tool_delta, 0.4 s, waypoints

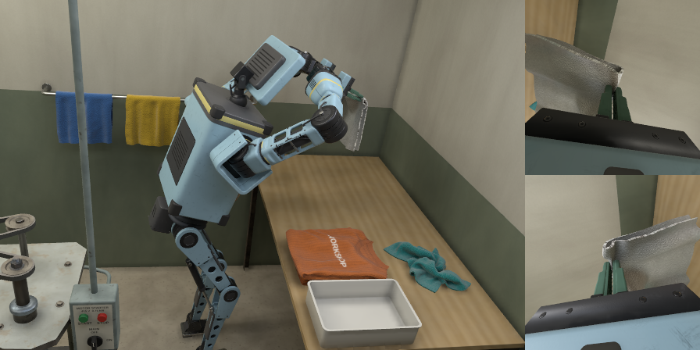R 448 602 1836, 87 41 28, -38 91 -14, 5. L 397 602 2001, 88 40 26, 39 -91 11, 5. Base. Camera 1981, 5 47 88, 99 -11 0

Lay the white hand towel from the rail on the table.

R500500499500500500495 L500500499500500500495 B503506427
